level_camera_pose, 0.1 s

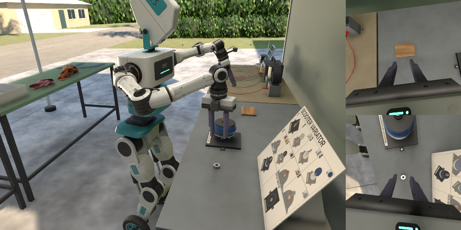R 177 481 893, 5 100 0, 85 -4 -52, 46. L 374 435 1479, 41 91 -8, -19 0 -98, 46. Base. Camera 625, -1 40 92, 100 3 0
R544620473505600500585496448046 L593609620541591492481500402046 B500500500

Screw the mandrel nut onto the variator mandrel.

R542626467501600500590499457046 L594609620
